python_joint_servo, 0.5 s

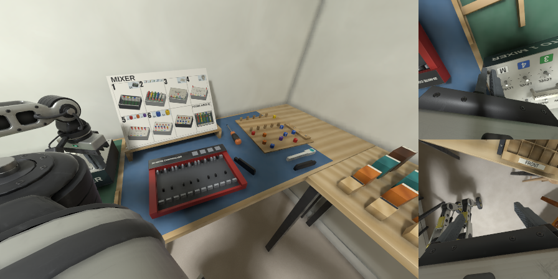R joints 34 100 -12 119 -71 105 -153, 294 -406 248, 0 0 -100, 0 -100 0, 110. L joints 80 136 -91 117 -87 79 -167, 116 556 98, 0 0 -100, -53 85 0, 8. Torso joints 391. Base. Head 40 37. Camera 107 56 458, 61 51 -61, 64 -77 0
right.servo_j([0.587, 1.752, -0.209, 2.073, -1.245, 1.828, -2.669])
right.gripper.move(0.110)
left.servo_j([1.388, 2.369, -1.591, 2.044, -1.524, 1.376, -2.913])
left.gripper.move(0.008)
torso.move(0.391)
base.move(0.000, 0.000, 0.000)
head.move(0.699, 0.650)

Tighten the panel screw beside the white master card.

right.servo_j([0.586, 1.751, -0.208, 2.073, -1.245, 1.828, -2.668])
left.servo_j([1.373, 2.365, -1.588, 2.042, -1.514, 1.370, -2.400])
left.gripper.move(0.023)
